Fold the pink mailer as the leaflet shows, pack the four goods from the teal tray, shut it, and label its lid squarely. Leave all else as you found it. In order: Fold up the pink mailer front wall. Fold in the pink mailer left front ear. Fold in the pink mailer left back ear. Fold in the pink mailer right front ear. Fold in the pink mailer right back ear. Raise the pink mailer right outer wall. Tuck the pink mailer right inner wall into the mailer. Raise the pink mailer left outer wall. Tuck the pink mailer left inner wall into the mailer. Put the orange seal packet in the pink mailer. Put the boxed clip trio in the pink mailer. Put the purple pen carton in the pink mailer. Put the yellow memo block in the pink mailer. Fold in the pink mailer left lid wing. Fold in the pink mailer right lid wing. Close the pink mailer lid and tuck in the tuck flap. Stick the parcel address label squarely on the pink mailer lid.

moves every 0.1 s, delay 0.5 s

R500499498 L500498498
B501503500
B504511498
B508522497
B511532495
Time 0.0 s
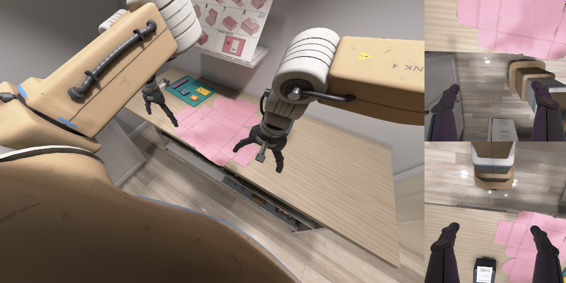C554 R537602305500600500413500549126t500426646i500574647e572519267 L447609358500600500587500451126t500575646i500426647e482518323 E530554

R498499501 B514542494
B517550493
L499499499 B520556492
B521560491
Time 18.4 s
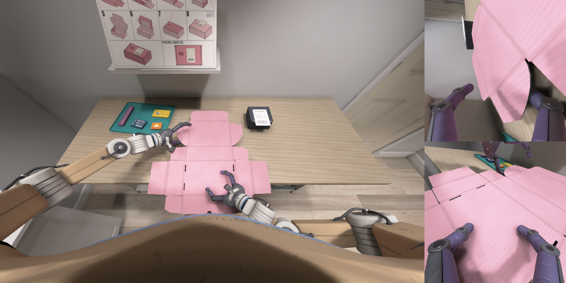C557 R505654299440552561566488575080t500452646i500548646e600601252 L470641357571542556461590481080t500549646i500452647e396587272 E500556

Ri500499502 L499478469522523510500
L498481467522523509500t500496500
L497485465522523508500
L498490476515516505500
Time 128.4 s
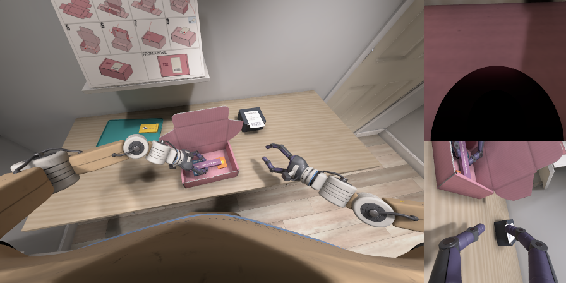C557 R557628319443538573512416553036t500473646i500526646e636567248 L492651318563575516475500597029t500524646i500478647e401583280 E500556

hold
hold
hold
hold
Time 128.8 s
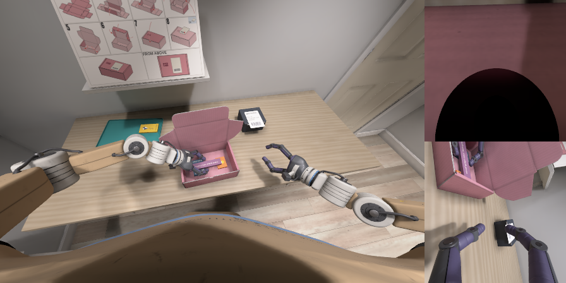C557 R557628319443538573512416553036t500473646i500526646e636567248 L492651318564575516475500597044t500531646i500470647e401583280 E500556

L499495499
L499489499
L499477499
L499465499
L497461498
L490462497500499500500
L469473490499493501500
L448485483498486501500
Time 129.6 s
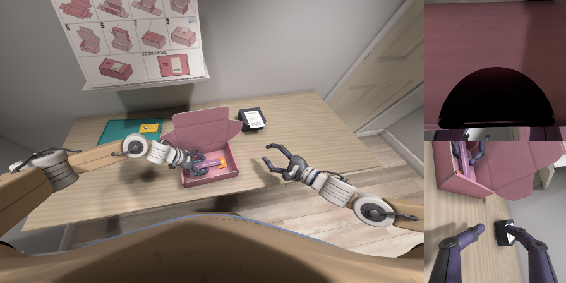C557 R557628319443538573512416553036t500473646i500526646e636567248 L492648318564575516475500597044t500531646i500470647e400582280 E500556

L436493479498482501500
L434497478498482501500
L435498479498483501500
L434499482498482501500
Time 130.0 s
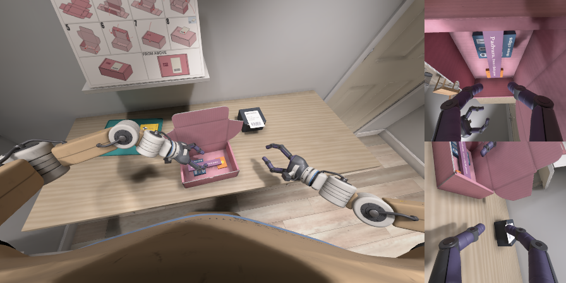C557 R557628319443538573512416553036t500473646i500526646e636567248 L489633317563576518473500596044t500531646i500470647e392575280 E500556

L435500492498480501500
L438502505498478501500
L450504526498476502500
L460506544497474502500
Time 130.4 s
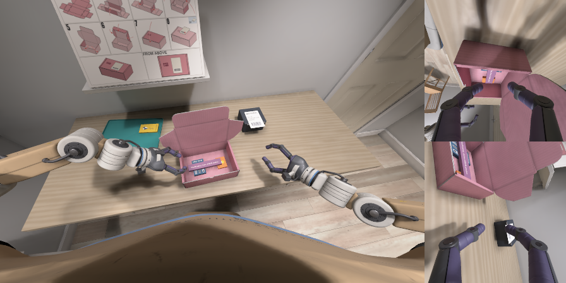C557 R557628319443538573512416553036t500473646i500526646e636567248 L462630309555577531449502586044t500531646i500470647e371567261 E500556

L472508556497476502500e512514527
L479508560498478502500
L483507560499479502500
L484508560498478502500
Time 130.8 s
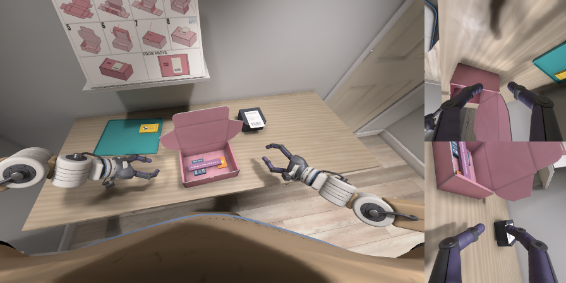C556 R557628320443538573512416553036t500473646i500526646e636567249 L433631311540580545422503563044t500531646i500470647e363556248 E500556

L484508560498478503500
L485507557498480503500
L485507558498480502500
L486506554499481502500
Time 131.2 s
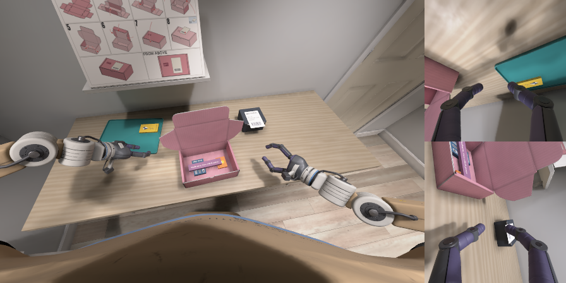C557 R557628320443538573512416553036t500473646i500526646e636567248 L422635333524582552407504537044t500531646i500470647e369563260 E500556

L492503533500488502500
L498500511
hold
hold
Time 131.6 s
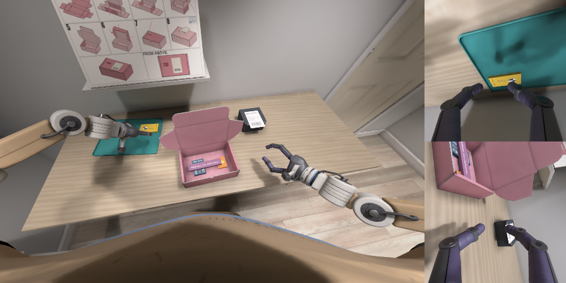C557 R557628319443538573512416553036t500473646i500526646e636567248 L414639358505584553400502507044t500531646i500470647e383568277 E500556

hold
hold
L501498500
hold
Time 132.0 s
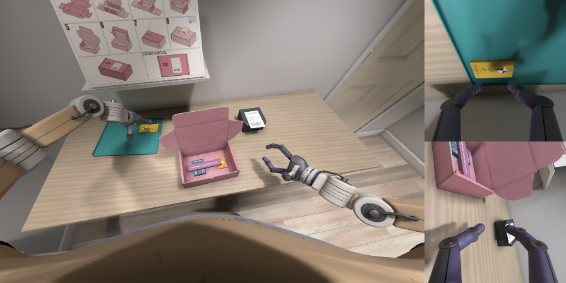C557 R557628319443538573512416553036t500473646i500526646e636567248 L410641370496585553400501492044t500531646i500470647e390569283 E500556

L501498499
hold
hold
hold
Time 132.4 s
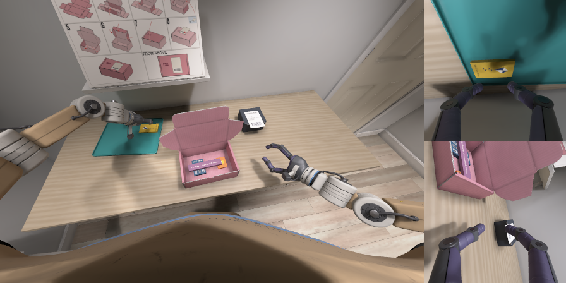C557 R557628319443538573512416553036t500473646i500526646e636567248 L411641370496585553400500492044t500531646i500470647e390569283 E500556

L500500499t500511500i500489500
L500501500t500523500i500477500
L499502500t500531500i500468500
L499502501
L500502500t500513499
L500502500
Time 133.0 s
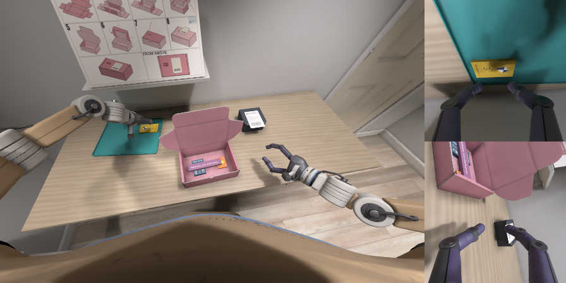C557 R557628319443538573512416553036t500473646i500526646e636567248 L411641370496585553400500492045t500531646i500470647e390569283 E500556

L500502500
L499502501
L499502501
L500501500
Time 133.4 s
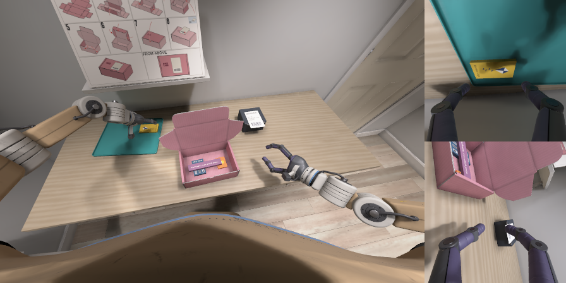C557 R557628319443538573512416553036t500473646i500526646e636567248 L411642371496585553400500492106t500562647i500439647e391569284 E500556

L500501500
L499501500
L499501500
L500502501
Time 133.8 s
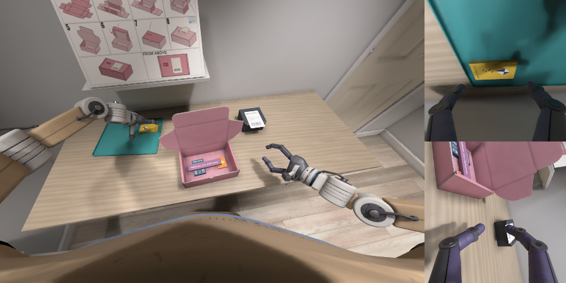C557 R557628319443538573512416553036t500473646i500526646e636567248 L411644372496585553400500492111t500565646i500437647e392570284 E500556

L500502501
L499501500
L499501500
L499502500
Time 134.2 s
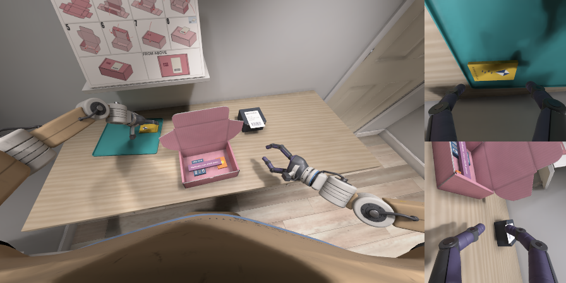C557 R557628319443538573512416553036t500473646i500526646e636567248 L410645372496585553400500492111t500565646i500437647e393570285 E500556

L500502500
L500502500
L499501500
L499502500
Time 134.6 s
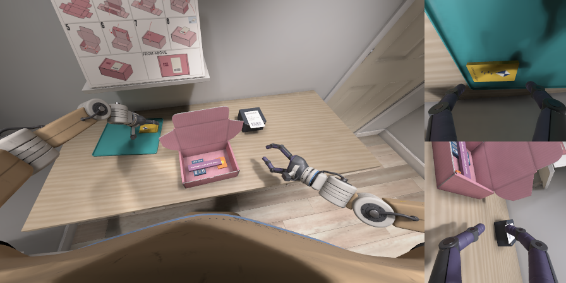C557 R557628319443538573512416553036t500473646i500526646e636567248 L410646373496585553400500492111t500565646i500437647e394570285 E500556

L500504500
L500506499
L500507499
L500508498
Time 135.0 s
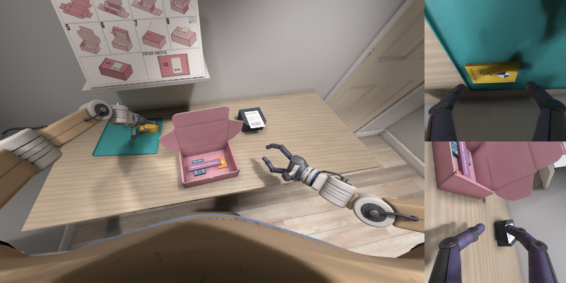C557 R557628319443538573512416553036t500473646i500526646e636567248 L410648374496585553400500492111t500565646i500437647e395571286 E500556

L500508498
L500507499
L500504499
hold
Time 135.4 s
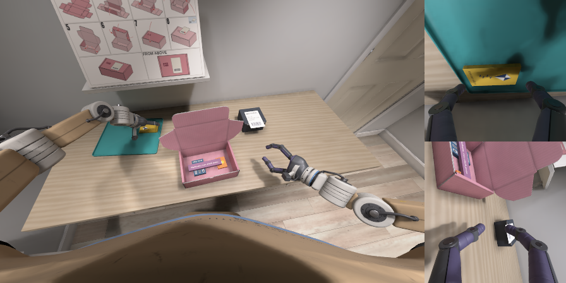C557 R557628319443538573512416553036t500473646i500526646e636567248 L410651374496585553400500492111t500565646i500437647e397572286 E500556

hold
Lt500487500i500511500
hold
Lt500488500i500511500
